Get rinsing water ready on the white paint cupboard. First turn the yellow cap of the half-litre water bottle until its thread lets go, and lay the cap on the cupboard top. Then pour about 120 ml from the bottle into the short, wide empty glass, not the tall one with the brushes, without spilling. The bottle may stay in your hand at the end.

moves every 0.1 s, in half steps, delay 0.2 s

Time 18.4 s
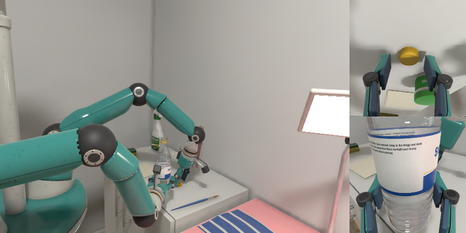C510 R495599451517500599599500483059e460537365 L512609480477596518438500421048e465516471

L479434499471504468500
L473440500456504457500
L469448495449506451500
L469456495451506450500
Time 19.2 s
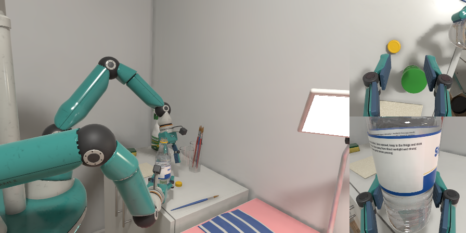C510 R495598451517500599599500483059e460537365 L502590478530589465432495427048e430492484

L463480483453506454540
L460480477450506449533
L457482472448506445500
L456486464446506444500
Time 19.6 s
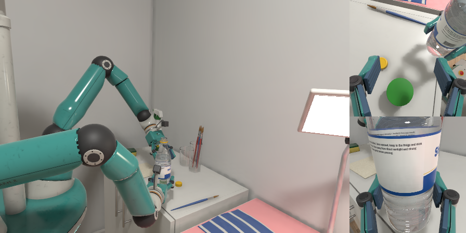C510 R495598451517500599599500483059e460537365 L494586474554557438427495432089e425494491

L457490459450504449500
L461494457459504458500
L471496463470504470500
L481498476483504484500
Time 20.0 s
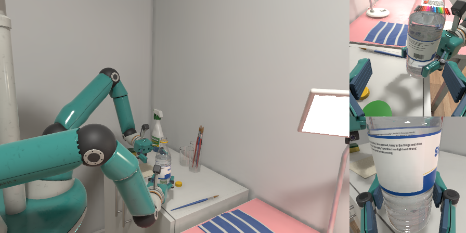C510 R495598451517500599599500483059e460537365 L485584466565511425424499434096e429507503

L492498488492502493500
hold
hold
hold
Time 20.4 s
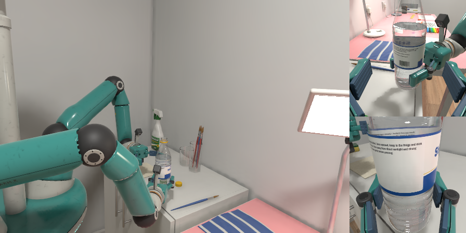C510 R495598451517500599599500483059e460537365 L483584463565500424424500435096e432513507

hold
L497498499
hold
hold
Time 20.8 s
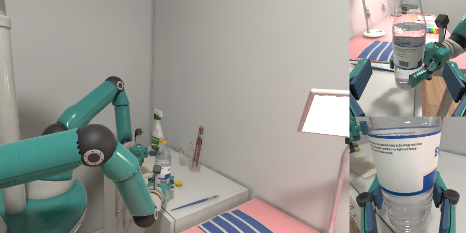C510 R495598451517500599599500483059e460537365 L483584463565500424424500435096e432513507

L504500494
L510500484
L527502464
L541504448500500500486
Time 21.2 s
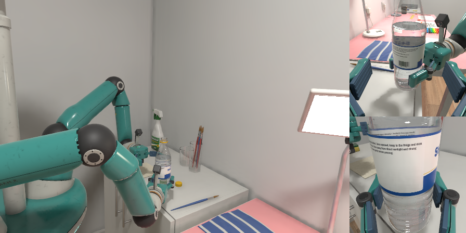C510 R495598451517500599599500483059e460537365 L484584461564500424424500436096e433513506

L549506440
L548506443
L533504459
L516502479500500500476
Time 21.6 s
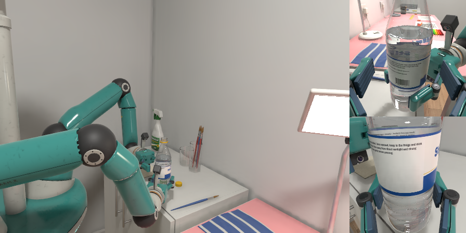C510 R495598451517500598598500483059e460537365 L494586449564500423423500436082e442515501

L505498493
L501496497
hold
L500498500
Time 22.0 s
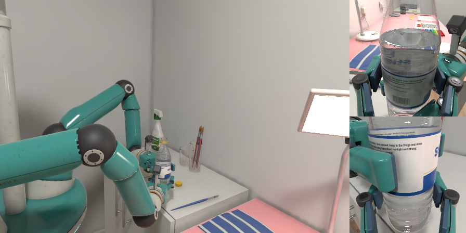C510 R495598451517500599599501483059e460537365 L496586446564500423423500436060e445516500

hold
hold
R497496499499500498527
hold
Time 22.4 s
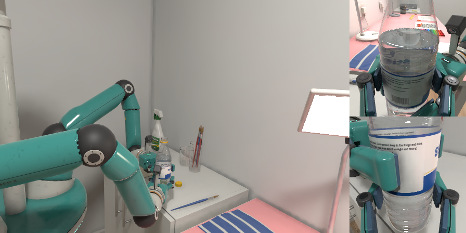C510 R495598451517500599599501483059e460537365 L496587446564500423423499436059e445516500

R496496497
hold
hold
hold
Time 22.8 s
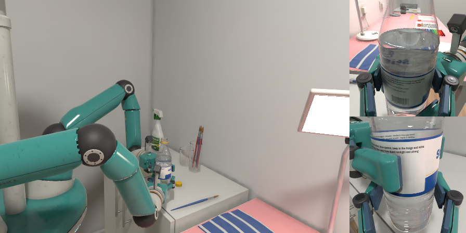C510 R495598451517500599599500483077e460537365 L496587446564500423423500436059e445516500

hold
R498498501
hold
hold
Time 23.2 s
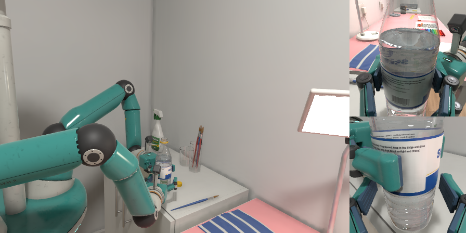C510 R495598451517500599599500483086e460537365 L496587446564500423423500436060e445516500

R497496495500500500510 L499494503
R496492487 L500490509
R494486465 L500482522
R489482445 L498474537
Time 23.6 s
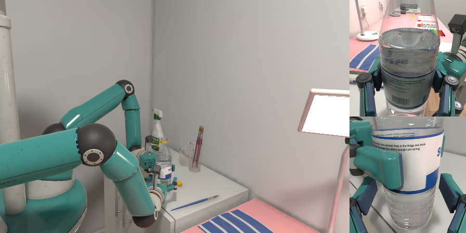C510 R494598449517500599599500483091e460536364 L496586448564500423423500436060e444516500

R486478436 L500466554
R488478439 L502462568
R490484458 L502464577495500504500
R494492478 L502470581492500511500
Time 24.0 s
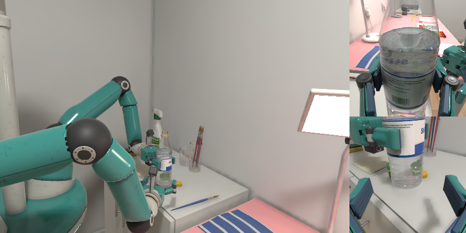C510 R492594437518500598598500482096e459530354 L497580458564500423423500436060e438511501

R498494492 L503478583485498519500
L503484583478498524500
L502492581474500528500
L502500581473500531500
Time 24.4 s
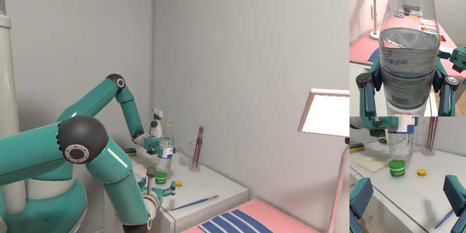C510 R492593434517500598598500483096e459529351 L497576476564500423425483437060e433511504

L502508581472500534500
L502512581474498533500
L502520581473498531500
L504528581471498532500
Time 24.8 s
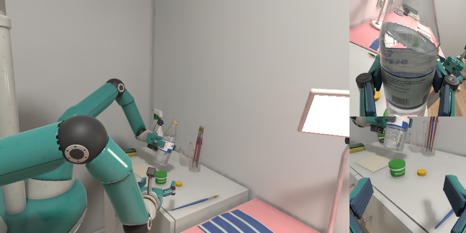C510 R492593434517500599599500483096e459529351 L497578494564501423432453443060e432518510

L503534579471500532500
L503536574473500531500
R497498499 L502534559477498527500
L501528544482498522500
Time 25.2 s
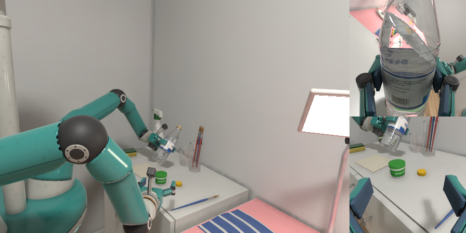C510 R492593434517501599599500483096e459529351 L498585511563500423447428456060e433532516

L502516526489498514500
L502506513495498507500
L501498502496498502500
L500496500
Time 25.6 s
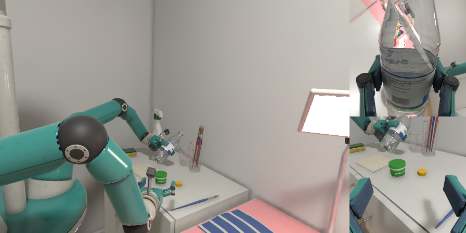C510 R492593434517500599599500483096e459529351 L498590518564501423456418463060e433540519

hold
hold
L499496498495500504500
L499498498492500511500
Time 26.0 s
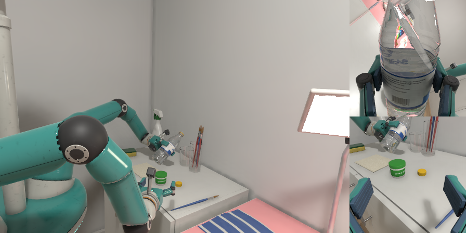C510 R492593434517500599599500483096e459529351 L498590518564500423456418463060e433540519

L498502501486500518500
L498504501480500523500
L498504501477500527500
L499504498477500527500
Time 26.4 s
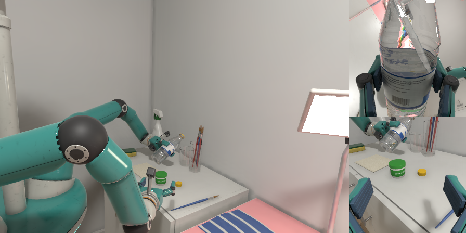C510 R492593434517500599599500483096e459529351 L498591518564500423467410472060e433541519

L499500498479500526500
L499494498484500521500
L498490501486500516500
L498488501486500513500
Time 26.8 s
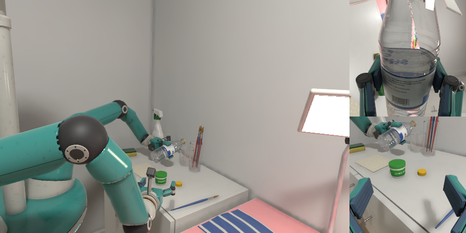C510 R492593434517500599599500483096e459529351 L499592518564500423484402486060e433541519

L498488501490500512500
L499488498492500511500
L499490498493500508500
L500492500495500504500
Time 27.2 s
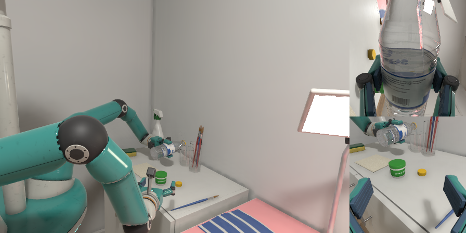C510 R492593434517500599599500483096e459529351 L498590518564500423493400494060e433540519

hold
L498494501
L497494499500500500500
hold
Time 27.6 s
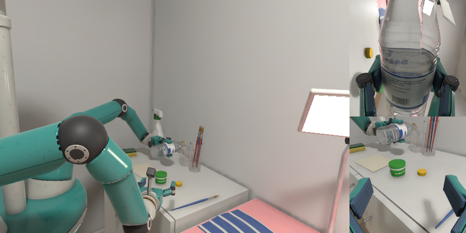C510 R492593434517500599599500483096e459529351 L499590518564500423495400496060e433540519

hold
hold
hold
hold
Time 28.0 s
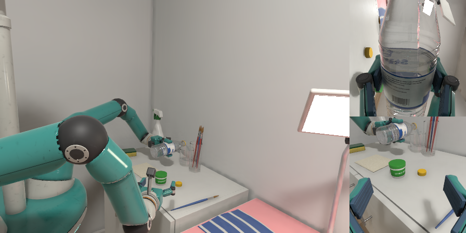C510 R492593434517500599599500483096e459529351 L498590518564500423496400496060e433540519

hold
hold
hold
hold
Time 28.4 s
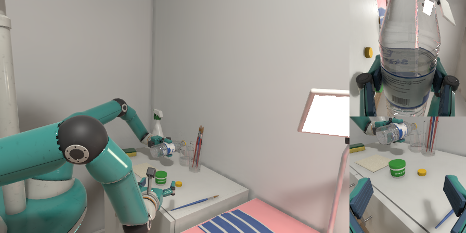C510 R492593434517500599599500483096e459529351 L498590518564500423496400496060e433540519

hold
hold
hold
hold
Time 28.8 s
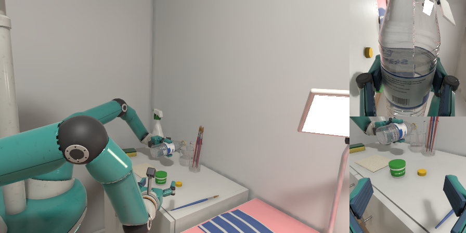C510 R492593434517500599599500483096e459529351 L498590518564500423496400496060e433540519

L498496501502500499500
L498496501505500493500
L500496500517500480500
L500496500527500469500
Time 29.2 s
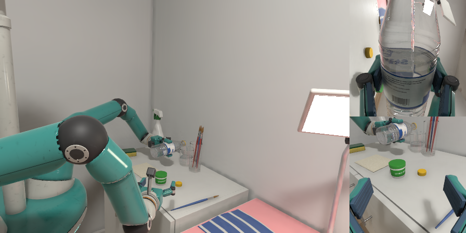C510 R492593434517500599599500483096e459529351 L498590518564500423493400495060e433540519

L500492500536500456500
L497488499541500448500
L497486499544500445500
L498484501546500444500
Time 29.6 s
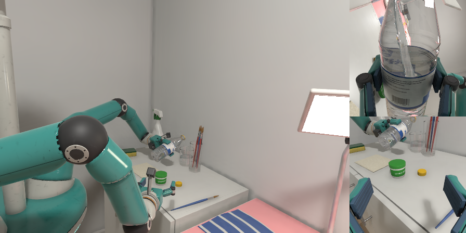C510 R492593434517500599599500483096e459529351 L498589518564500423464412470060e433539518

L500484500546500444500
L499484498546500444500
L499486498546500444500
L498488501545500447500
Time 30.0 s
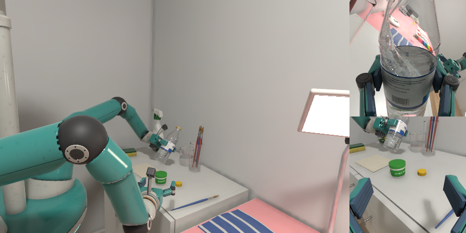C510 R492593434517500599599500483096e459529351 L498586518564500423434449445060e432537518

L498492501540500454500
L498494501532500462500
L498496501519500475500
L500496500510500488500
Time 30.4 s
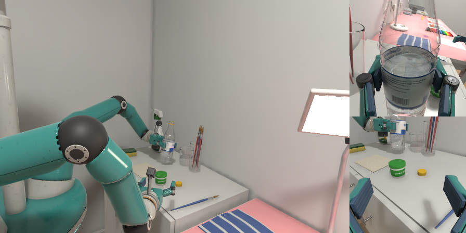C510 R492593434517500599599500483096e459529351 L498585518564500424424492436060e432536518

L499498498505500496500
hold
hold
L498496501
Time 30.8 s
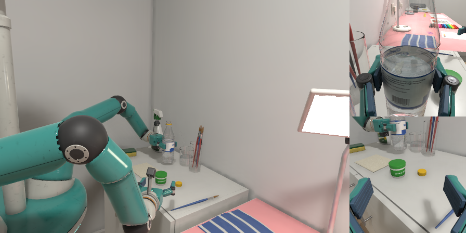C510 R492593434517500599599500483096e459529351 L498585518564500424424500436060e432536518

hold
hold
hold
hold
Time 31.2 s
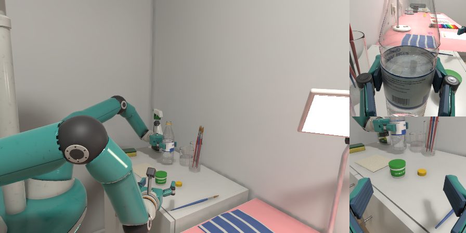C510 R492593434517500599599500483096e459529351 L498585518564500424424500436060e432536518

hold
hold
hold
hold
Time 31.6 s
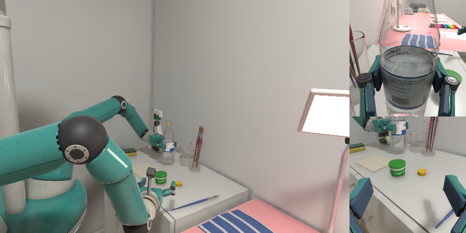C510 R492593434517500599599500483096e459529351 L498585518564500424424500436060e432536518

hold
hold
hold
hold
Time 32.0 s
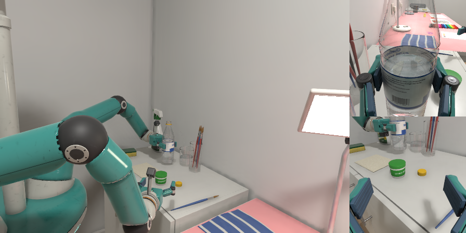C510 R492593434517500599599500483096e459529351 L498585518564500424424500436060e432536518

hold
hold
hold
hold
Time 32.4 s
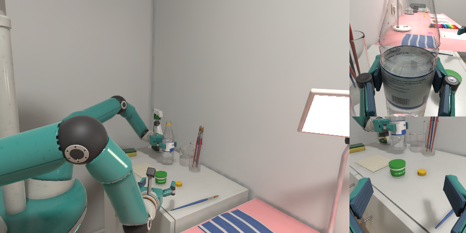C510 R492593434517500599599500483096e459529351 L498585518564500424424500436060e432536518

hold
hold
hold
hold
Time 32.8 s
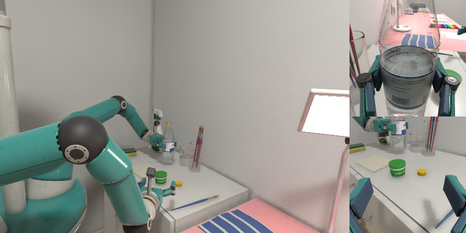C510 R492593434517500599599500483096e459529351 L498585518564500424424500436060e432536518

hold
hold
hold
hold
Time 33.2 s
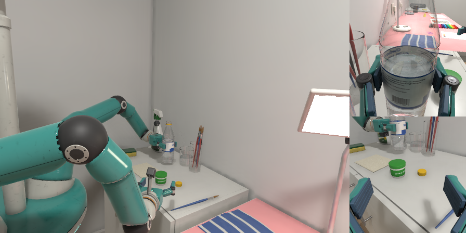C510 R492593434517500599599500483096e459529351 L498585518564500424424500436060e432536518

done
